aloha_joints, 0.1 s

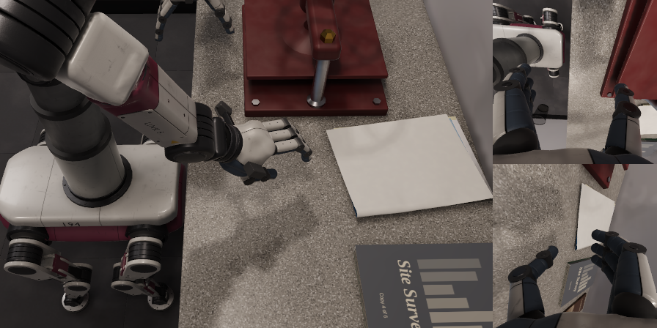R joints 139 37 -3 127 -31 25 -27, 514 -290 139, 65 29 -71, 64 29 71, 53, tips 0 -36 145, 23 34 146, 0 34 147, -23 34 146. L joints 82 26 95 127 85 96 100, 344 50 152, 0 0 -100, 100 0 0, 126, tips 0 76 145, 23 -74 147, 0 -74 147, -23 -74 146. Torso joints 326. Camera 431 -799 856, 2 57 -82, 100 -2 1
[1.427, 0.461, 1.663, 2.214, 1.483, 1.669, 1.739, 1.00, 0.000, 0.076, 0.145, 0.023, -0.074, 0.147, 0.000, -0.074, 0.147, -0.023, -0.074, 0.146, 2.431, 0.644, -0.050, 2.221, -0.535, 0.430, -0.475, 0.42, 0.000, -0.036, 0.145, 0.023, 0.034, 0.146, 0.000, 0.034, 0.147, -0.023, 0.034, 0.146, 0.326]

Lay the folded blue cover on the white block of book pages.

done
